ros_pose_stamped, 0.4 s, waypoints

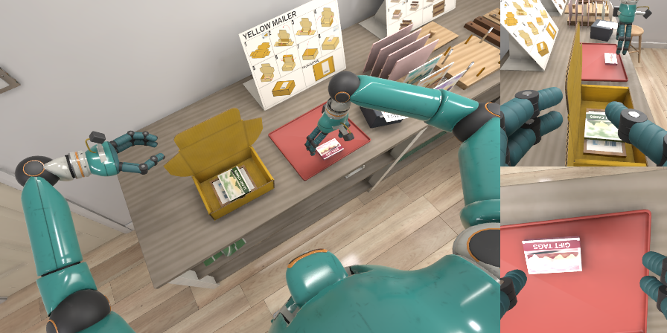R 461 -298 919, 0 1 -100, 3 100 1, 99, tips 0 -59 146, 12 58 147, -12 57 147. L 596 170 1099, 2 -91 -42, -100 -1 -2, 36, tips 0 27 146, 12 -26 147, -12 -26 147. Base. Camera 158 70 1609, 45 -15 -88, -48 -87 -11
right_pose: {position: {x: 0.4614, y: -0.2976, z: 0.9187}, orientation: {x: 0.017, y: 1.000, z: 0.007, w: 0.001}}
right_gripper: {position: 0.0992}
right_thumb: {thumb_x: 0.0000, thumb_y: -0.0587, thumb_z: 0.1459}
right_index: {index_x: 0.0115, index_y: 0.0578, index_z: 0.1471}
right_middle: {middle_x: -0.0115, middle_y: 0.0574, middle_z: 0.1471}
left_pose: {position: {x: 0.5958, y: 0.1695, z: 1.0993}, orientation: {x: 0.596, y: -0.597, z: 0.388, w: 0.372}}
left_gripper: {position: 0.0361}
left_thumb: {thumb_x: 0.0000, thumb_y: 0.0274, thumb_z: 0.1456}
left_index: {index_x: 0.0115, index_y: -0.0259, index_z: 0.1466}
left_middle: {middle_x: -0.0115, middle_y: -0.0257, middle_z: 0.1465}
base: {forward: 0.0000, left: 0.0000, turn_left: 0.000}

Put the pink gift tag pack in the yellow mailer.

right_pose: {position: {x: 0.4498, y: -0.3433, z: 0.9064}, orientation: {x: 0.017, y: 1.000, z: 0.009, w: -0.002}}
right_gripper: {position: 0.0990}
right_thumb: {thumb_x: 0.0000, thumb_y: -0.0590, thumb_z: 0.1459}
right_index: {index_x: 0.0115, index_y: 0.0582, index_z: 0.1470}
right_middle: {middle_x: -0.0115, middle_y: 0.0572, middle_z: 0.1470}
left_pose: {position: {x: 0.5967, y: 0.1697, z: 1.1002}, orientation: {x: 0.595, y: -0.597, z: 0.389, w: 0.372}}
left_gripper: {position: 0.0362}
left_thumb: {thumb_x: 0.0000, thumb_y: 0.0275, thumb_z: 0.1458}
left_index: {index_x: 0.0115, index_y: -0.0262, index_z: 0.1466}
left_middle: {middle_x: -0.0115, middle_y: -0.0259, middle_z: 0.1465}
base: {forward: -0.0008, left: 0.0001, turn_left: 0.000}
